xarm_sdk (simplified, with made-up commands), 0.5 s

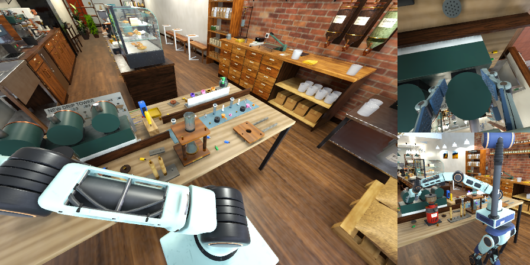R 628 575 255, 74 10 -66, -13 99 0, 77. Base. Head -32 45. Camera -11 92 723, 60 -37 -71, -52 -85 0
arm.set_servo_cartesian([627.5, 574.6, 254.7, 179.8, 48.4, -172.7])
arm.set_gripper_position(477)
base.move(0.0, 0.0, 0.0)
head.move(-31.6, 44.9)

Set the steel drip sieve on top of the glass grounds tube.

arm.set_servo_cartesian([593.5, 583.5, 136.5, 179.9, 44.8, -168.3])
base.move(0.0, 0.1, 0.0)
